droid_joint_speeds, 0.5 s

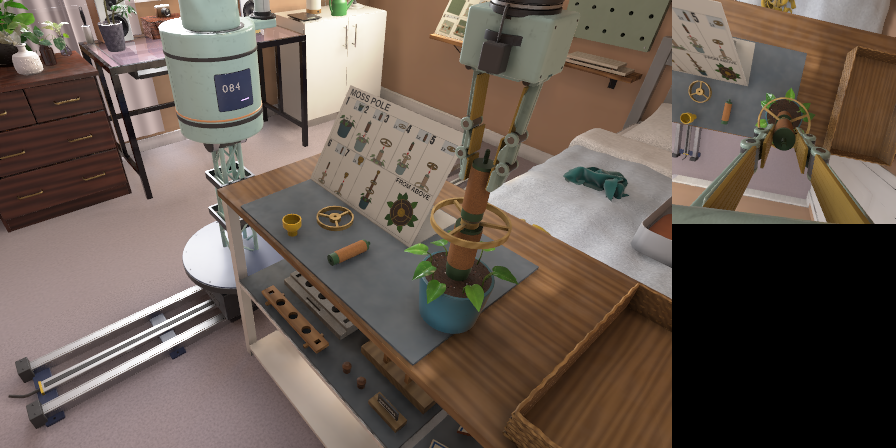R joints 1 59 58 0 63 85, 1049 -17 352, 0 0 -100, 100 7 0, 38. Torso joints 317. Camera 1377 -596 698, -62 51 -60, 62 78 2

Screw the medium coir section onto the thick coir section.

[0.00, 0.00, 0.00, 0.00, -0.01, 1.52, 0.83, 0.000]
